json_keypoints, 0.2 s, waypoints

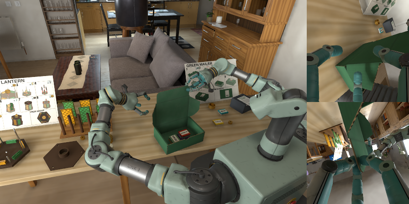R 585 -91 1071, 4 91 -41, -60 35 72, 0, tips 0 -7 146, 8 6 147, -7 3 146. L 613 160 1009, 19 -80 -57, 9 -56 82, 63, tips 0 40 146, 35 -20 147, -34 -20 147. Base. Camera -182 480 1605, 75 -35 -56, -42 -91 1
{"right": {"points": [580.2, -199.8, 1120.6, 591.0, -94.2, 1063.7, 578.8, -87.1, 1078.2], "thumb": [0.0, -6.8, 146.1], "index": [7.8, 6.3, 146.7], "middle": [-7.0, 2.6, 146.2]}, "left": {"points": [590.0, 255.6, 1076.9, 617.0, 136.1, 1043.1, 609.6, 183.0, 974.4], "thumb": [0.0, 39.8, 146.5], "index": [34.6, -19.9, 146.7], "middle": [-34.2, -19.7, 146.6]}, "base": [0.0, 0.0, 0.000]}

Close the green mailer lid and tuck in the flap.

{"right": {"points": [546.0, -201.0, 1110.5, 575.6, -95.0, 1061.8, 559.3, -88.0, 1071.0], "thumb": [0.0, 3.4, 140.5], "index": [-5.2, -3.7, 137.6], "middle": [7.1, -3.8, 137.4]}, "left": {"points": [589.7, 255.2, 1077.2, 616.7, 135.7, 1043.3, 609.2, 182.9, 974.5], "thumb": [0.0, 39.4, 146.5], "index": [34.2, -19.8, 146.7], "middle": [-34.4, -19.9, 146.6]}, "base": [-0.1, 0.0, 0.000]}
